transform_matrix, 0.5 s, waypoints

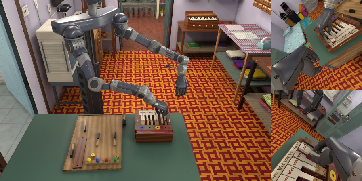R 661 1 925, 6 6 -100, 75 65 9, 7, tips 15 34 124, 24 57 126, 6 57 125, -10 43 56, -22 42 51. L 647 199 991, -13 5 -99, -64 76 12, 20, tips 15 -29 124, 21 -64 125, 4 -64 126, -12 -65 122, -28 -67 109. Base. Camera 1282 -954 1890, -55 62 -56, 75 67 0
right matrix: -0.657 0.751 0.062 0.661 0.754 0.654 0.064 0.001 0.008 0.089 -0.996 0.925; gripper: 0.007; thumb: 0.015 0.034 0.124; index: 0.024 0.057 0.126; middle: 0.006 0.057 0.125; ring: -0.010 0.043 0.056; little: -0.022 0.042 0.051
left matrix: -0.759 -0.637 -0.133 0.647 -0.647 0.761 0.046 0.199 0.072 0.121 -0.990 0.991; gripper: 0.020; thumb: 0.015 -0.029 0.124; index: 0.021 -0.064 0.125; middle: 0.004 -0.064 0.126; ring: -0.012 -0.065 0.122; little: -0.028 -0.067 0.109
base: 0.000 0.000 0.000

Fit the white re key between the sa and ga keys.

right matrix: -0.658 0.751 0.062 0.661 0.753 0.655 0.064 0.001 0.008 0.089 -0.996 0.916; gripper: 0.000; thumb: 0.017 0.047 0.120; index: 0.023 0.051 0.123; middle: 0.006 0.050 0.122; little: -0.021 0.042 0.051
left matrix: -0.759 -0.637 -0.134 0.647 -0.647 0.761 0.045 0.199 0.073 0.121 -0.990 0.990; thumb: 0.015 -0.030 0.125; middle: 0.004 -0.065 0.125
